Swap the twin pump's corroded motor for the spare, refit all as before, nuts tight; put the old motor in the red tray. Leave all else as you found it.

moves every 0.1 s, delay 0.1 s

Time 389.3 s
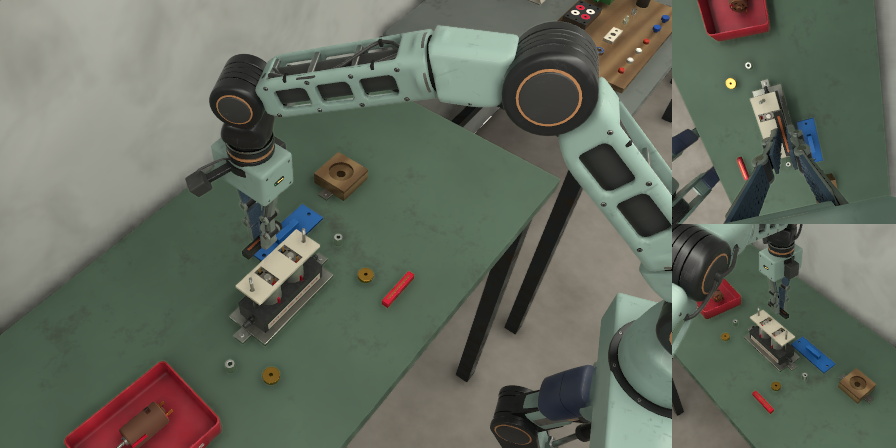C552 R475706403500600500422500563012e557613383

R502515500500500500500
R501510500
hold
hold
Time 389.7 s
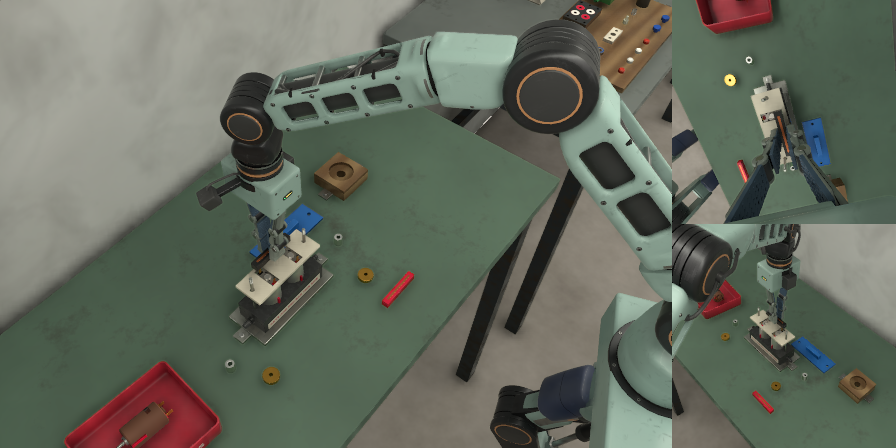C552 R477712403500600500422500563012e557613384

hold
R499505500
R499510500
R500513501
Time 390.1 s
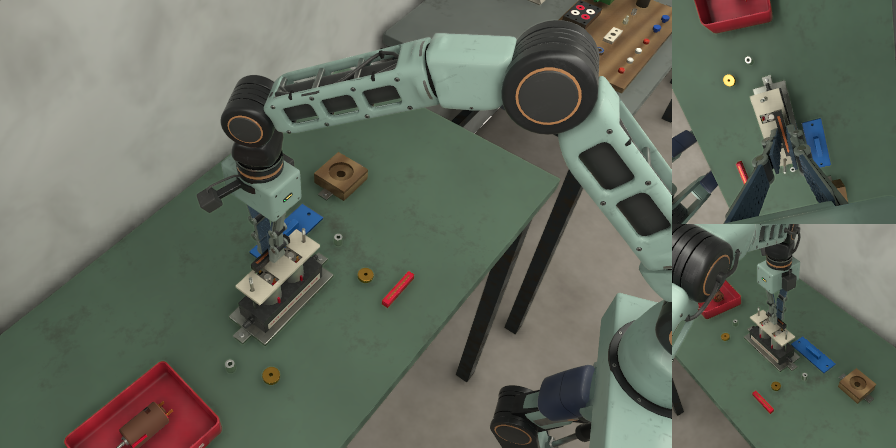C552 R477713403500600500422500563012e557613384

R501513500
R500513500
R500517500
R500519500
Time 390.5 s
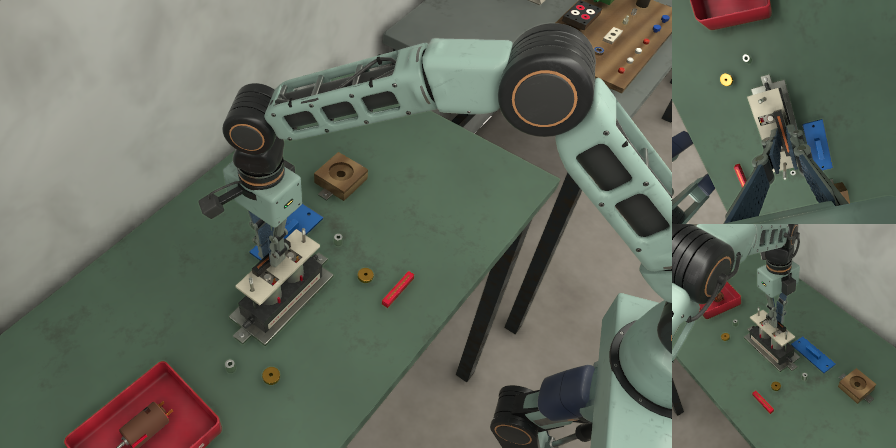C552 R477716403500600500422500563012e556614385

hold
hold
R500514500
R500508500
R500503500
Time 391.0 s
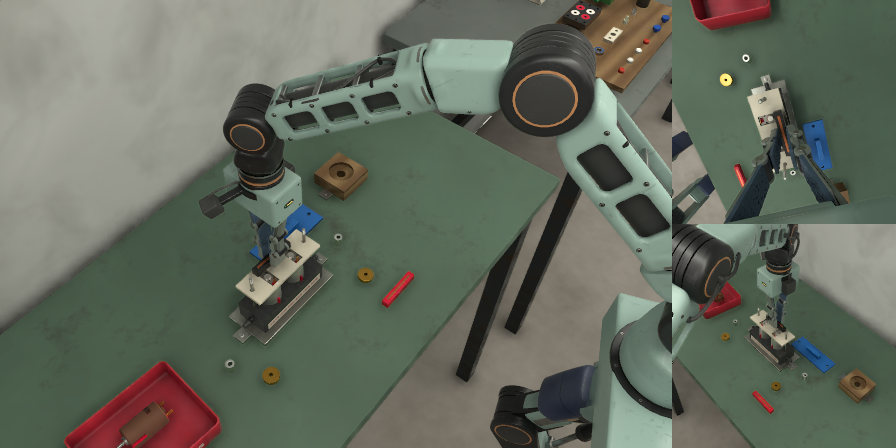C552 R477716403500600500422500563012e556615385

R500498500500500500500
R500497500
hold
hold
R500497500500500500512
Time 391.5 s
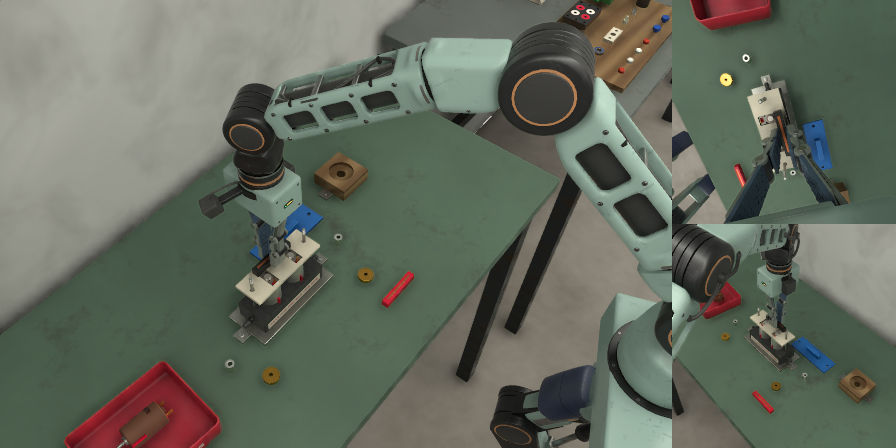C552 R477716403500600500422500563012e557614384

hold
hold
R500501500
R500497500
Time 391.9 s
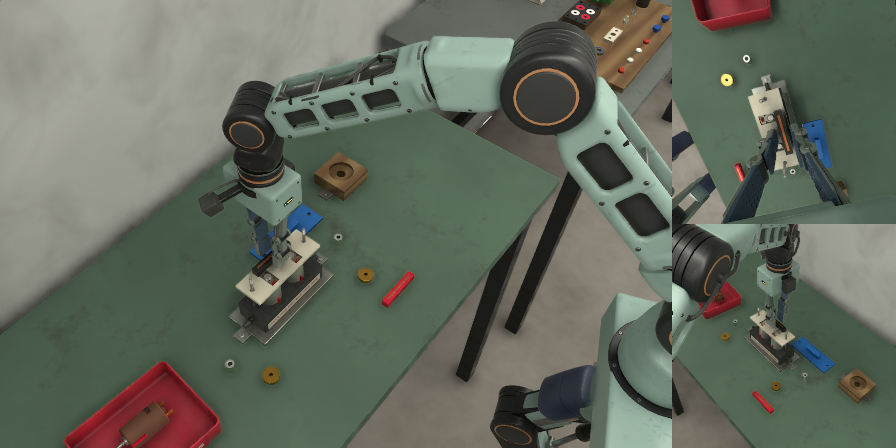C552 R477715403500600500422500563024e557614384

R500489500
R503482500
R510479500
R522483500500500500503
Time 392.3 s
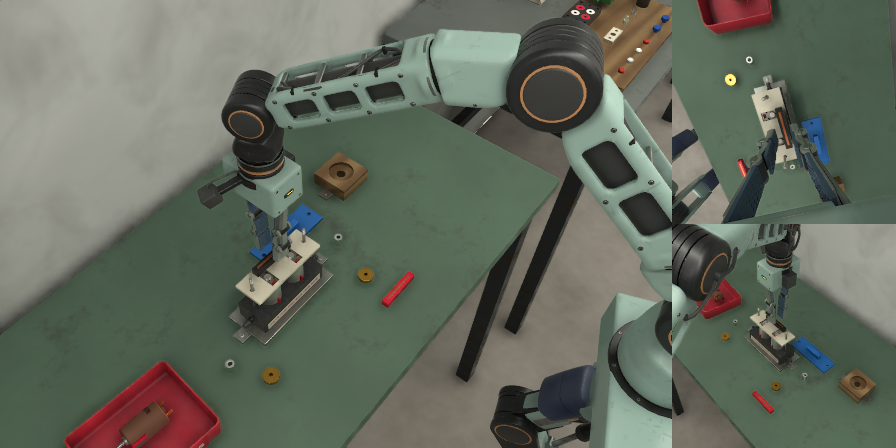C552 R478709403500600500422500563024e558612384

R536492500
R547500500
R553504501
R554508500
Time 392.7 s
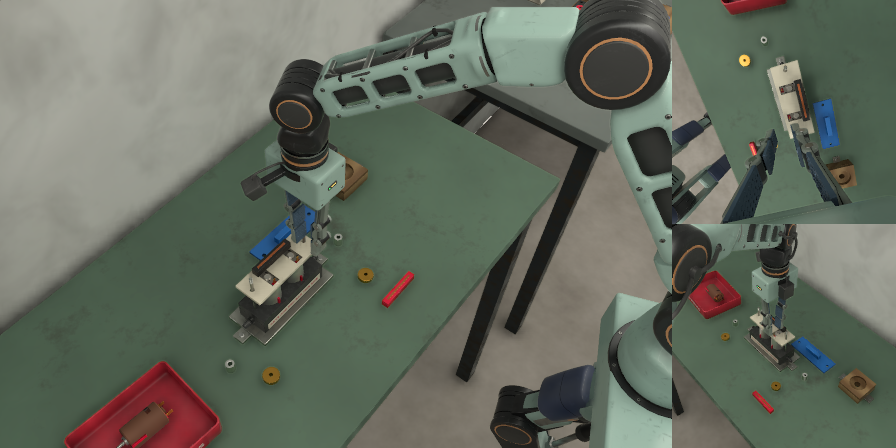C552 R495707403499600500422499563027e570602381

R553512500
R551518501
R548525500499499499500
R540533500
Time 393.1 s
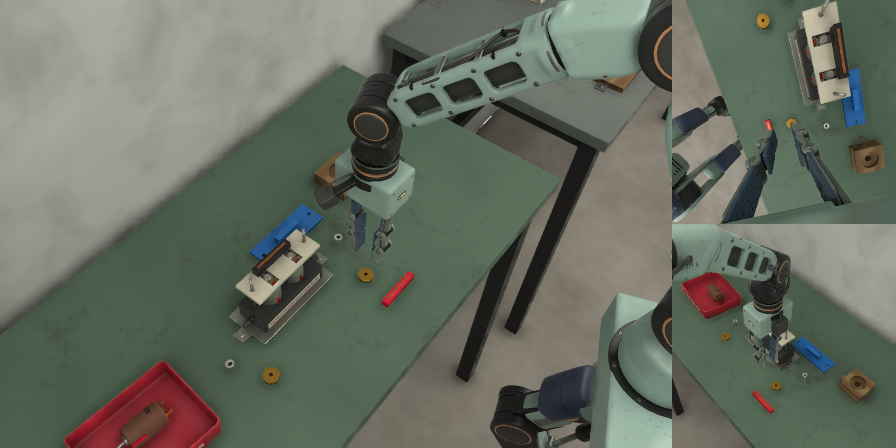C552 R517713404499600500422499563027e584594377

R530541500500500499500
R517538500
R507528500
R502516500
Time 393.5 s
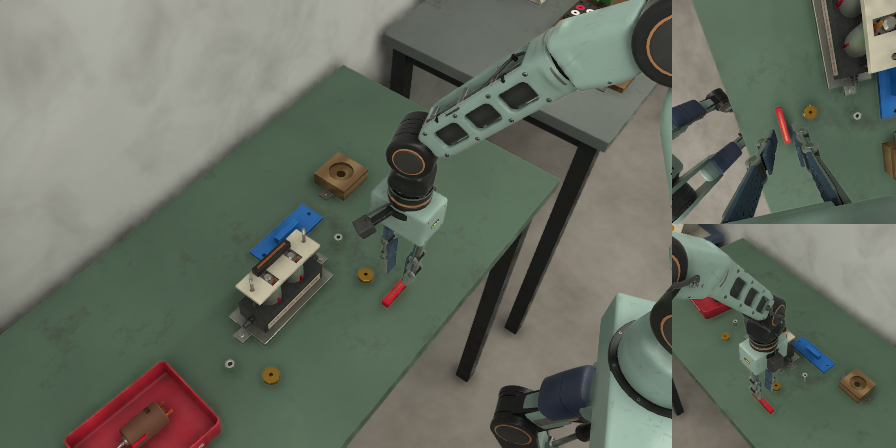C552 R528729404500600500422500562027e584594380

R500507500
hold
hold
R501508501
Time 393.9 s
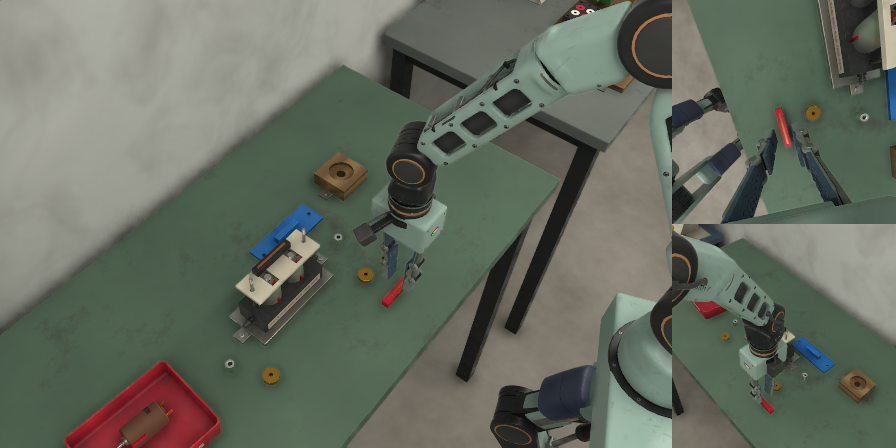C552 R529732404500600500422500562027e582596382

R502516501
R501518501
R500516500
R500510500
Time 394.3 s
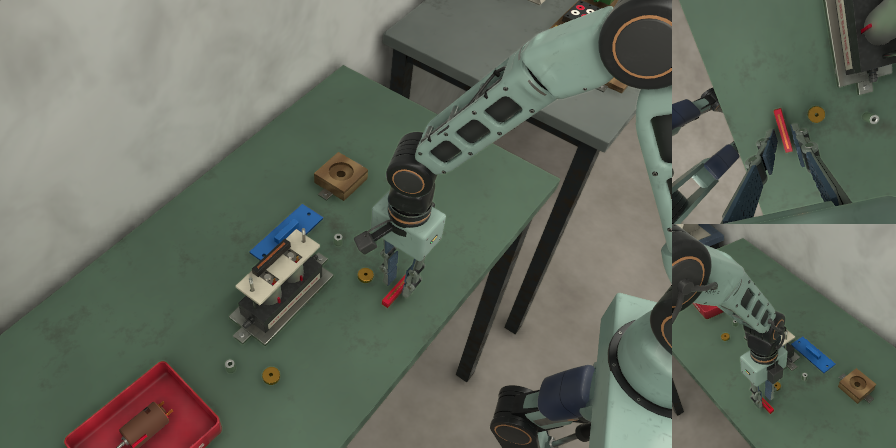C552 R529738404500600500422500562027e579598384

hold
hold
R500499500500500500480
R500500500
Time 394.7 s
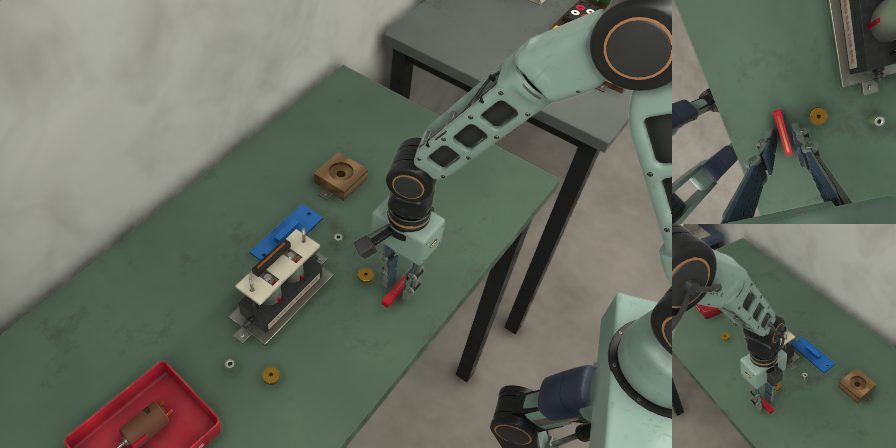C552 R529740404500600500422500562027e577600385

hold
hold
hold
hold
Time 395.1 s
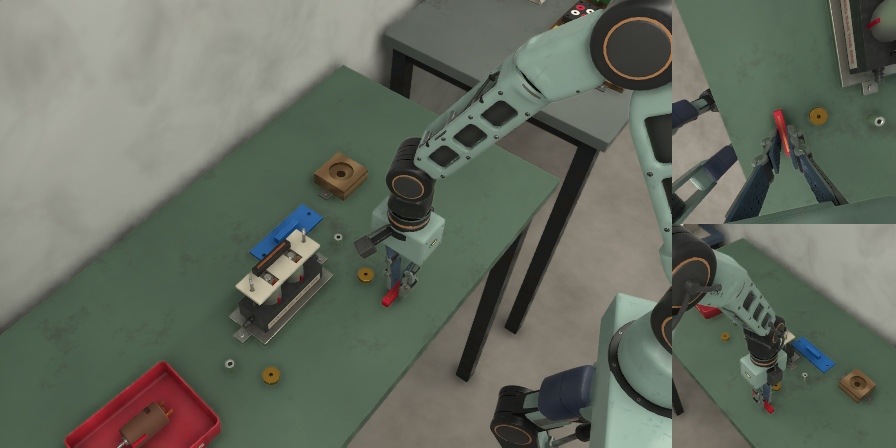C552 R529740404500600500422500562012e577600385

hold
hold
R500491500
R499481500
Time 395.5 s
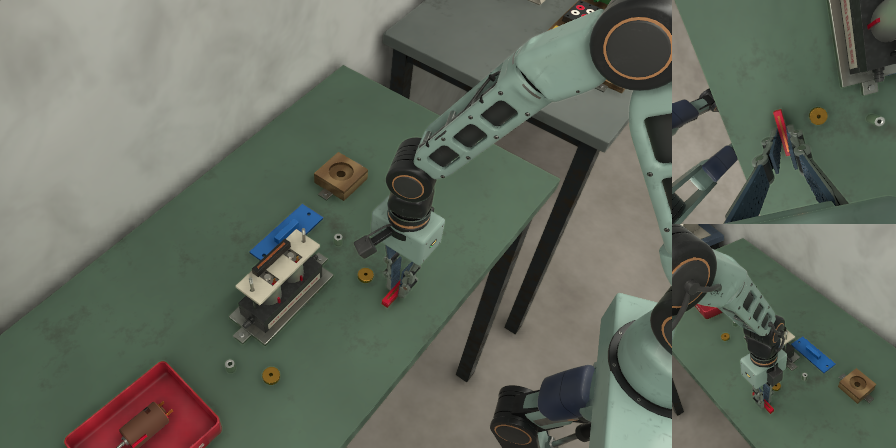C552 R529740404500600500422500562012e577600385

R496466499
R491455499
R482451498
R473455496
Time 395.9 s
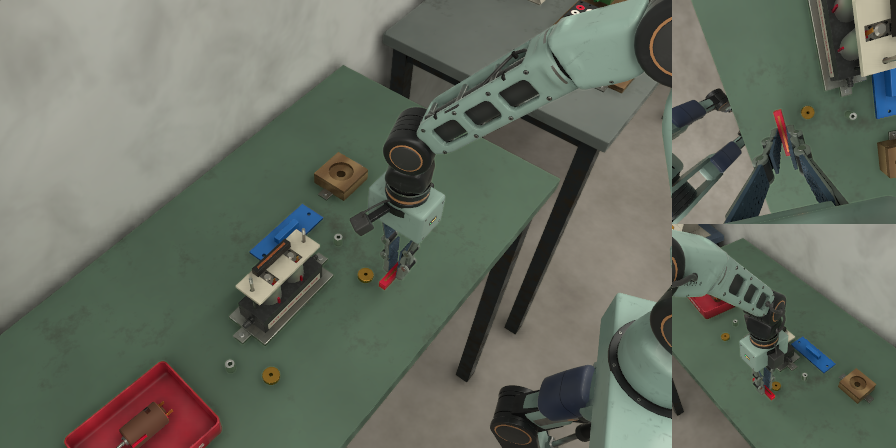C552 R526724404500600500422500562012e584594379

R462462495
R455470495
R449479494
R447487494
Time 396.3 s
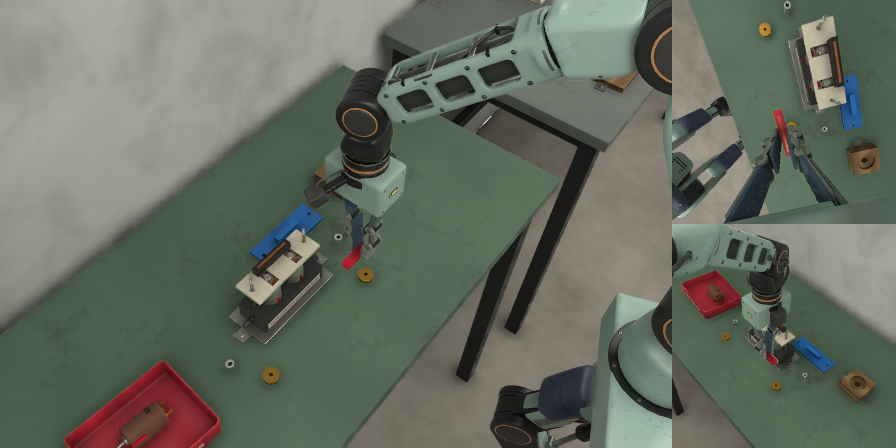C552 R510708402501600500422500562012e583594377

R446493493
R451498494
R462504496e475519508
R476511498
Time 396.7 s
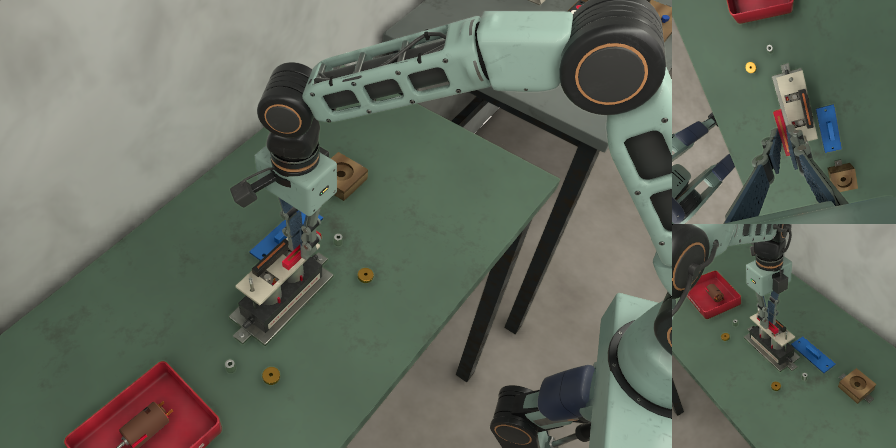C552 R487705399501600500422501562012e568603380

R489515499
R496517499
R500511500
R501505500
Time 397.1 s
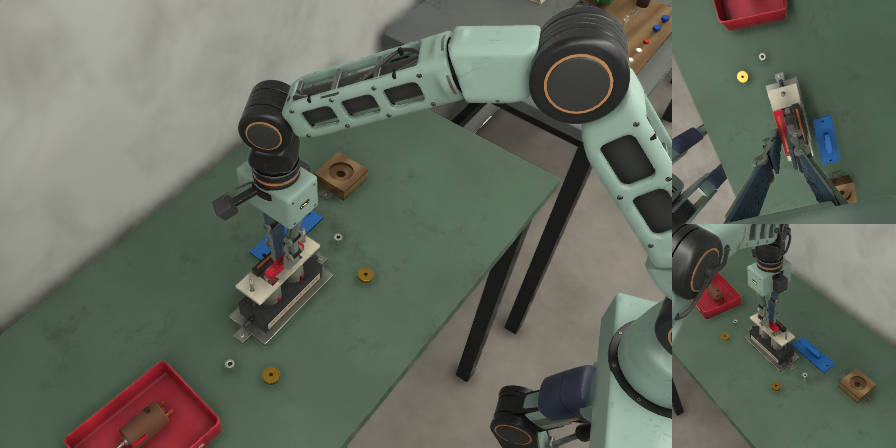C552 R483711398500600500422500562012e562608382

hold
hold
R499504500
R499509500
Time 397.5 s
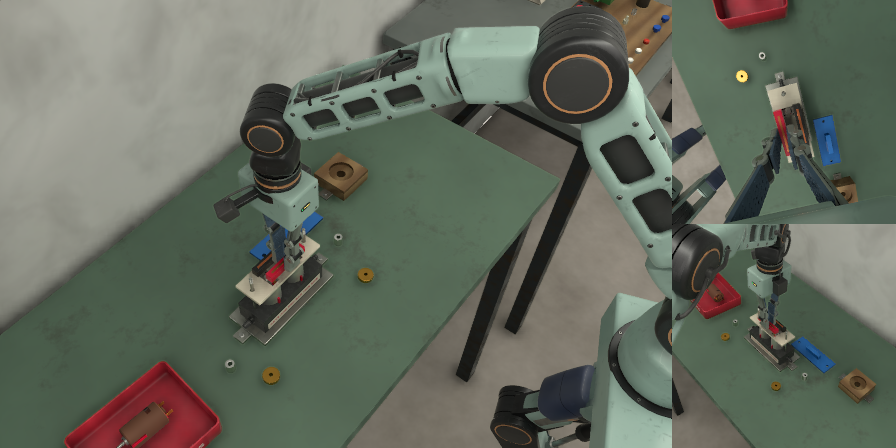C552 R483712398500600500422500562012e562608382

R500513501
R501513500
R500513500
R500518500
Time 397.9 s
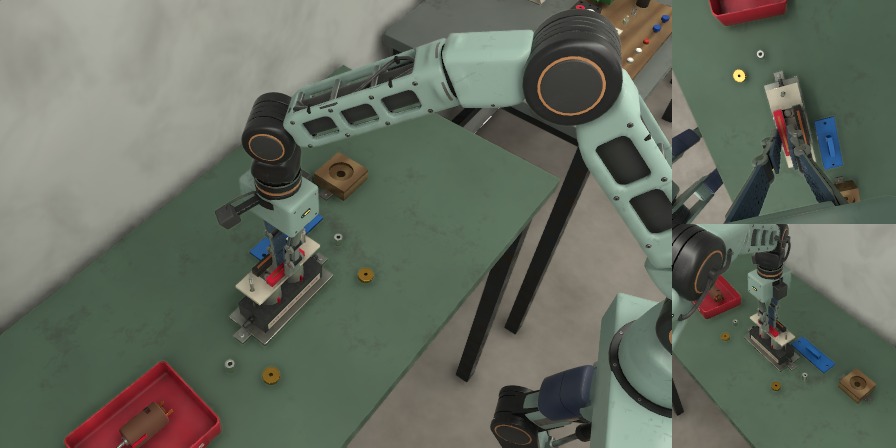C552 R483715398500600500422500562012e561609383

R500519500
hold
hold
R500513500
R500508500
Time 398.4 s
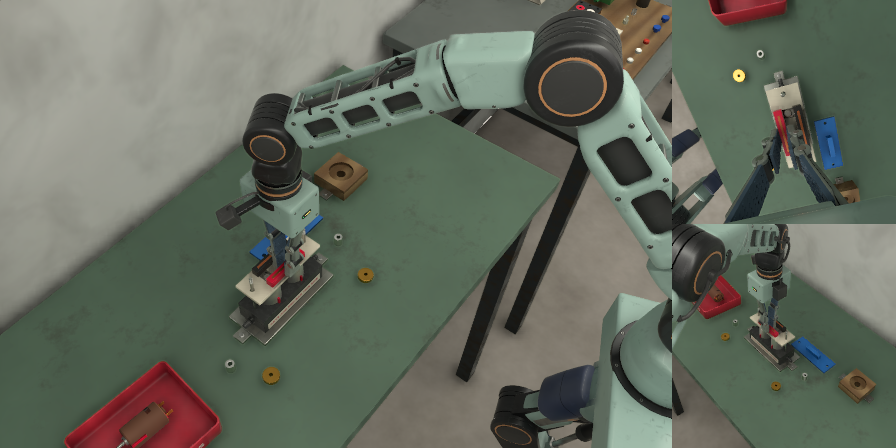C552 R483716398500600500422500562012e560610383

R500502500
R500498500
R500497500
hold
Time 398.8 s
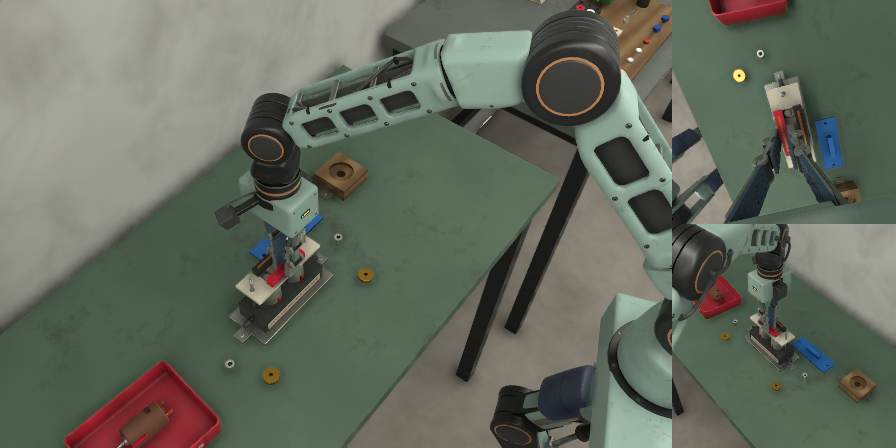C552 R483716398500600500422500562012e561609383

hold
R500496500501500500510
R500496500501500500507
hold
hold
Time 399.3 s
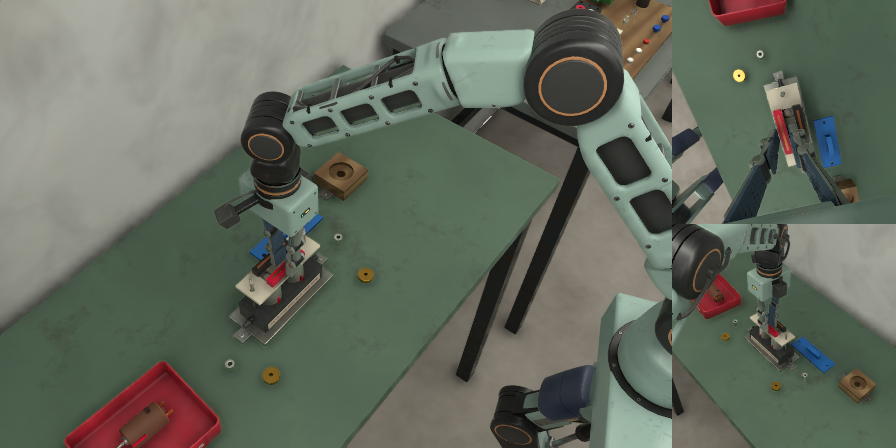C552 R483714398500600501422500562019e561609382

R500497500
R500490500
R502481504
R507476511
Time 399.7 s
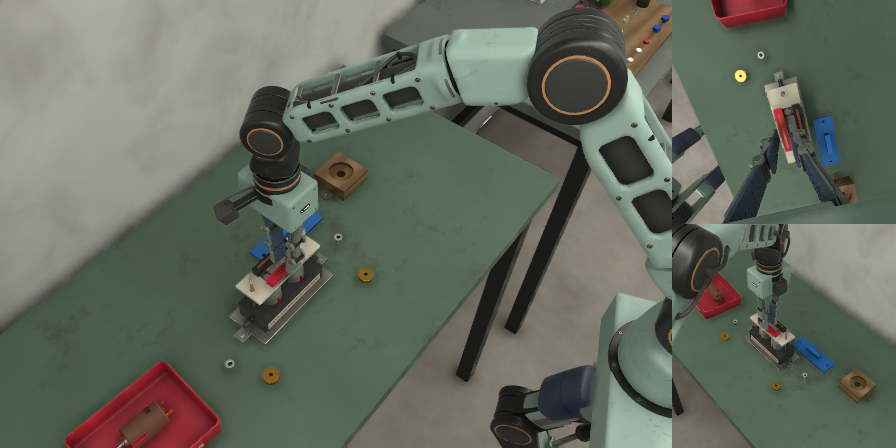C552 R483711398500600501422500562019e562608382

R515480522499500500510
R523491534
R528504541
R529512543
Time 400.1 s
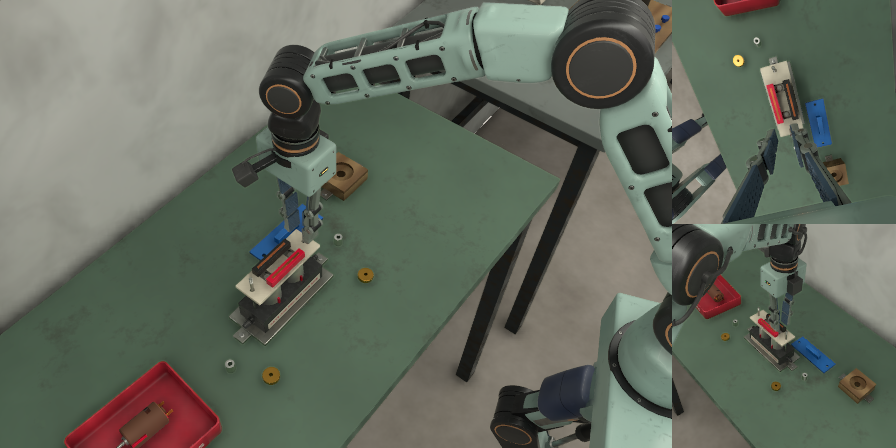C552 R490705410500600500422500562029e568605384

R526521539
R522532533
R517540525
R511544516
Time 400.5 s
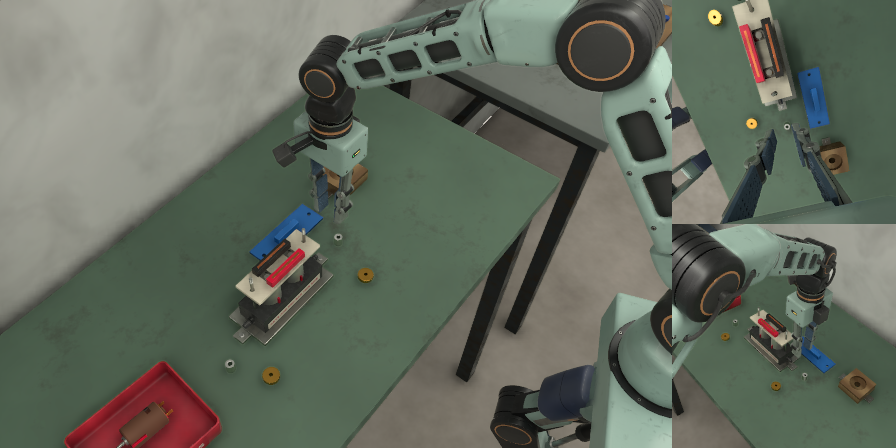C552 R501716426500600500422500562029e572606392

R506540509
R501527503
R500515500
R500506499
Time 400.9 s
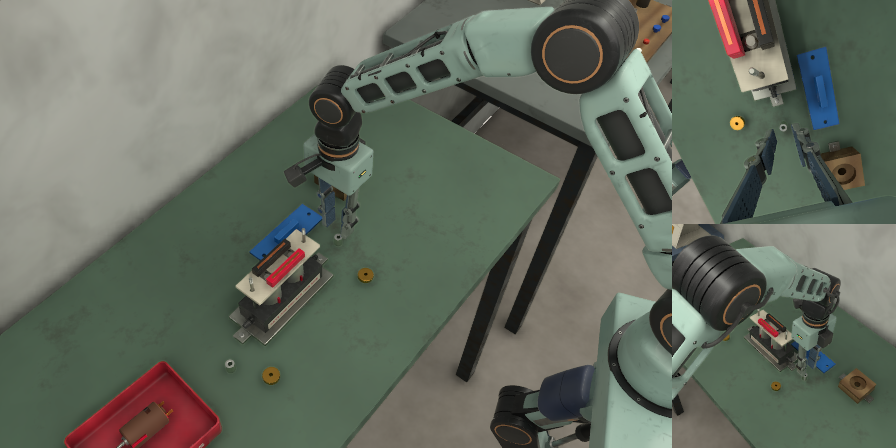C552 R503731430500600500422500562029e569612397

R500501500
hold
hold
R500508500
R501516500
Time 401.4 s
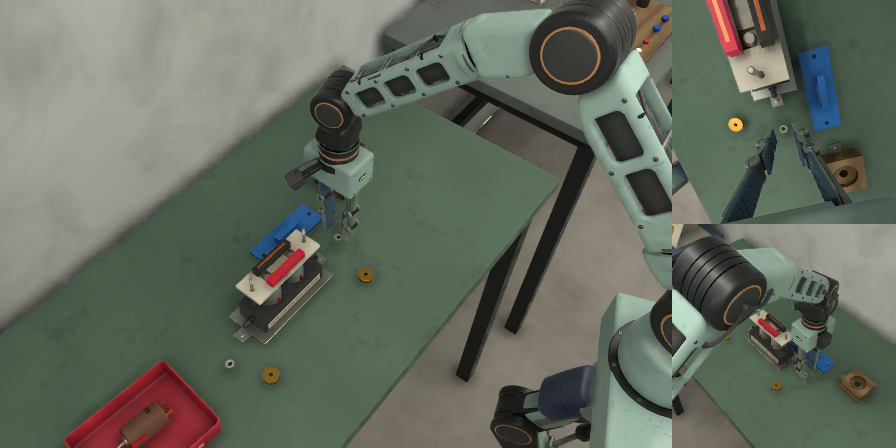C552 R503732430500600500422500562029e568612398

R501520500
R500518500
R500510500
R500503500
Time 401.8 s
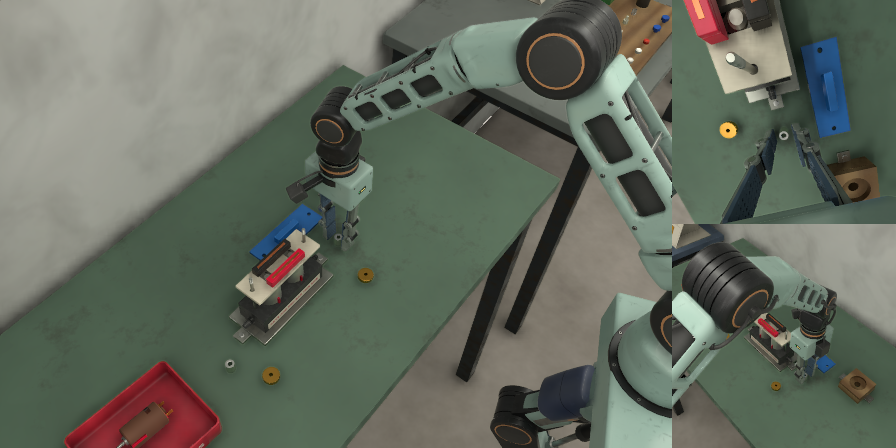C552 R503740430500600500422500562029e566616400

hold
R500500500500500500479
hold
hold
hold
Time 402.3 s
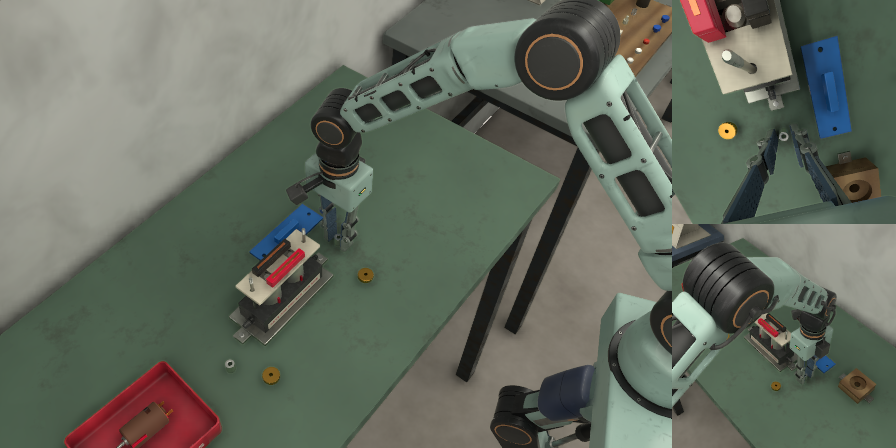C552 R503740430500600500422500562019e565616400

hold
hold
hold
hold
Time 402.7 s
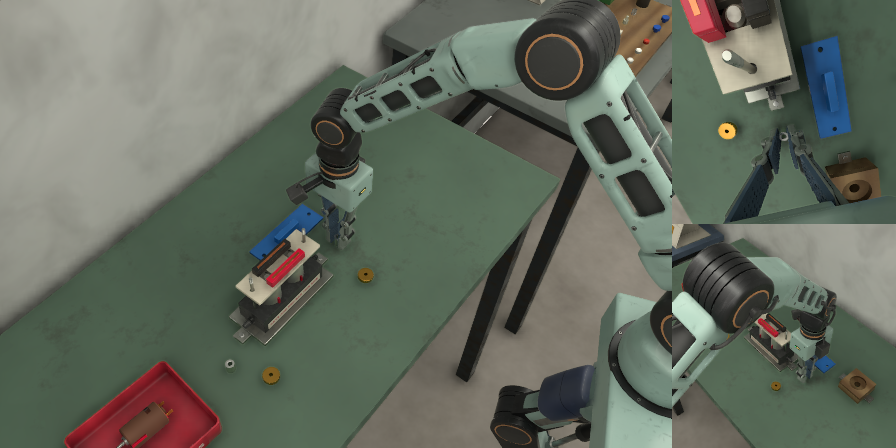C552 R503740430500600500422500562013e565616400

R500492500
R500482500
R499468499
R498457498
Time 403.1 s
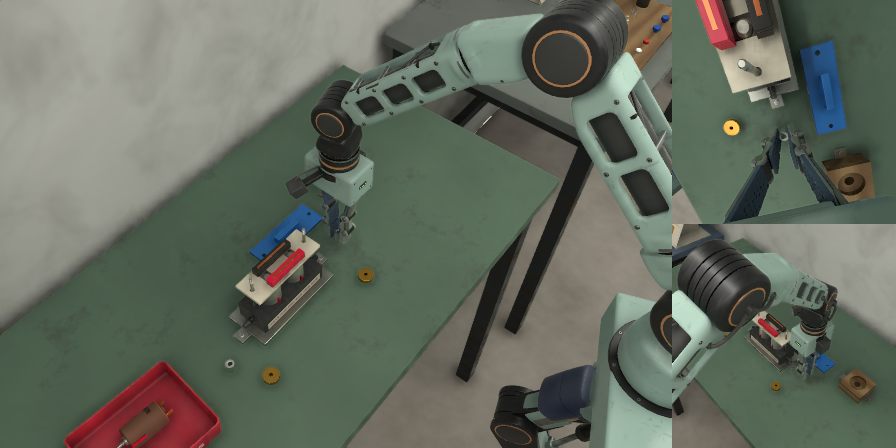C552 R503735429500600500422500562013e567614399

R495449494
R491450489
R485454482
R480460476
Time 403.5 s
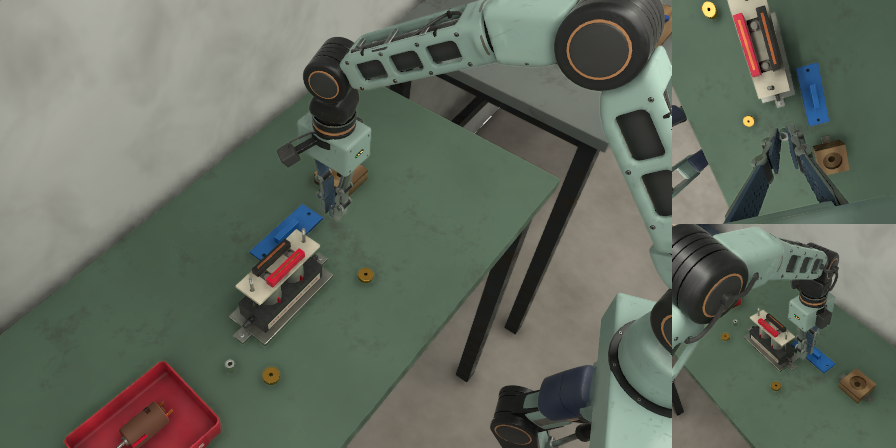C552 R500713426500600500422500562013e572606393

R476474471
R475487471
R482500480500500500500
R491507490
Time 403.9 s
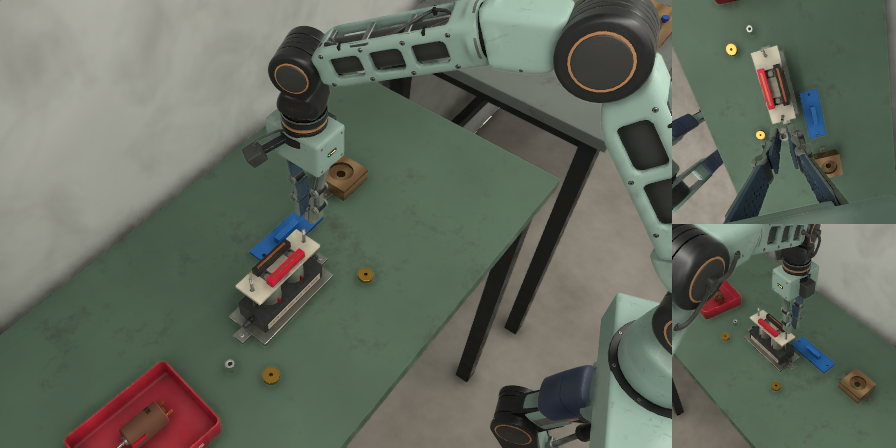C552 R490703414500600500422500562013e569605386

R497506497
R499503499
hold
hold
